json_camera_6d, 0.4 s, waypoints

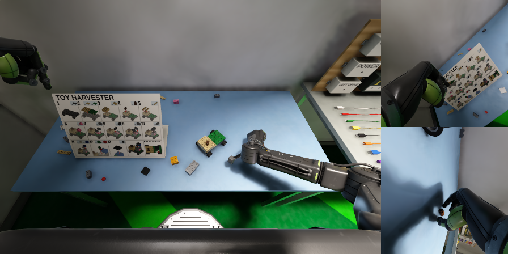R 345 84 744, 74 33 58, -10 -80 59, 17, tips 15 25 124, 15 69 125, 6 43 74, -10 40 66, -21 39 60. L -360 -104 376, 1 59 81, -18 80 -58, 0, tips 21 -44 80, 18 -47 124, 6 -43 74, -10 -40 66, -22 -38 60. Base. Head 0 54. Camera 1416, 0 -59 -81
{"right": {"position": [0.345, 0.084, 0.744], "rotation": [-0.662, 0.496, 0.562, -0.104, -0.803, 0.587], "gripper": 0.017, "thumb": [0.015, 0.025, 0.124], "index": [0.015, 0.069, 0.125], "middle": [0.006, 0.043, 0.074], "ring": [-0.010, 0.040, 0.066], "little": [-0.021, 0.039, 0.060]}, "left": {"position": [-0.360, -0.104, 0.376], "rotation": [0.984, 0.141, -0.109, -0.178, 0.798, -0.576], "gripper": 0.000, "thumb": [0.021, -0.044, 0.080], "index": [0.018, -0.047, 0.124], "middle": [0.006, -0.043, 0.074], "ring": [-0.010, -0.040, 0.066], "little": [-0.022, -0.038, 0.060]}, "base": [0.000, 0.000, 0.000], "head": [0.001, 0.943]}

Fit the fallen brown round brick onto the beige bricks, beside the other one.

{"right": {"position": [0.347, 0.086, 0.745], "rotation": [-0.674, 0.489, 0.553, -0.101, -0.803, 0.587], "gripper": 0.017, "thumb": [0.014, 0.024, 0.124], "index": [0.015, 0.069, 0.126], "middle": [0.006, 0.043, 0.073], "ring": [-0.010, 0.040, 0.065], "little": [-0.021, 0.039, 0.059]}, "left": {"position": [-0.361, -0.104, 0.376], "rotation": [0.984, 0.141, -0.109, -0.178, 0.798, -0.576], "gripper": 0.000, "thumb": [0.021, -0.044, 0.080], "index": [0.018, -0.048, 0.125], "middle": [0.006, -0.043, 0.074], "ring": [-0.010, -0.040, 0.066], "little": [-0.022, -0.039, 0.060]}, "base": [0.000, 0.000, 0.000], "head": [0.001, 0.943]}
